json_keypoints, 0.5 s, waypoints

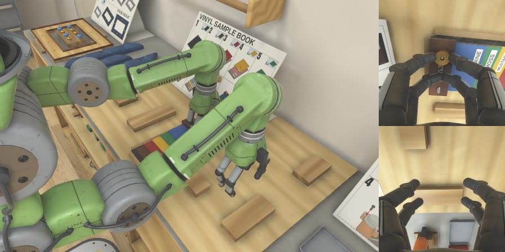R 493 -231 884, 0 0 -100, 100 2 0, 71, tips 18 -43 147, 18 43 147, -18 43 146, -18 -43 146. L 563 5 838, -1 0 -100, -100 -7 1, 17, tips 18 17 145, 18 -17 145, -18 -5 142, -18 5 142. Base. Camera 120 -510 1447, 45 60 -66, 81 -59 2
{"right": {"points": [492.4, -230.7, 1003.6, 447.5, -232.0, 883.5, 538.1, -230.5, 883.8], "thumb": [18.4, -43.4, 146.8], "index": [18.4, 43.2, 146.8], "middle": [-18.4, 42.7, 146.5], "ring": [-18.4, -42.8, 146.4]}, "left": {"points": [564.1, 4.6, 958.0, 544.7, 3.3, 838.1, 582.0, 6.0, 837.8], "thumb": [18.0, 16.8, 145.4], "index": [18.4, -16.5, 145.5], "middle": [-18.4, -5.0, 141.7], "ring": [-18.4, 4.9, 141.5]}, "base": [0.0, 0.0, 0.000]}

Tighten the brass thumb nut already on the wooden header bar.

{"right": {"points": [492.3, -230.8, 1003.6, 447.3, -232.0, 883.5, 538.1, -230.6, 883.8], "thumb": [18.4, -43.5, 146.9], "index": [18.4, 43.7, 147.1], "middle": [-18.4, 42.8, 146.4], "ring": [-18.4, -42.9, 146.3]}, "left": {"points": [580.3, -4.5, 958.0, 574.7, 5.4, 838.0, 586.0, -14.3, 838.0], "thumb": [18.4, -7.8, 133.2], "index": [18.4, 18.5, 126.1], "middle": [-18.4, 17.7, 127.0], "ring": [-18.4, -17.7, 127.7]}}
